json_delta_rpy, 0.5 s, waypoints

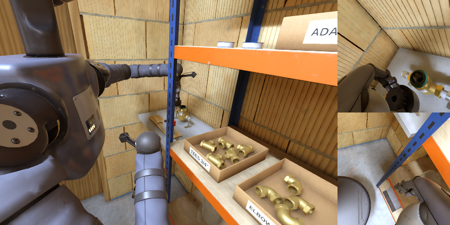R 259 2 902, -32 -21 -92, 55 75 -36, 96, tips 15 -12 123, 21 106 124, 4 106 125, -13 107 122, -28 104 102. L 471 549 1053, 0 -1 -100, -17 -99 1, 36, tips 15 -19 124, 25 -70 125, 7 -71 125, -10 -41 58, -21 -40 52. Base. Camera 271 -409 1374, 14 91 -40, 99 -14 3

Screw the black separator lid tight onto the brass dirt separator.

{"right": {"position": {"x": -0.5, "y": -0.5, "z": -0.3}}, "left": {"position": {"x": 57.4, "y": 43.7, "z": -10.0}, "rotation": {"roll": 0.5, "pitch": 0.1, "yaw": 9.1}, "grip": 0.22, "thumb": {"thumb_x": 1.2, "thumb_y": -18.9, "thumb_z": -4.0}, "index": {"index_x": -1.4, "index_y": 8.8, "index_z": -2.2}, "middle": {"middle_x": -1.0, "middle_y": 7.9, "middle_z": -2.5}, "ring": {"ring_x": 0.0, "ring_y": -0.6, "ring_z": -1.1}, "little": {"little_x": 0.4, "little_y": 0.1, "little_z": 0.0}}}
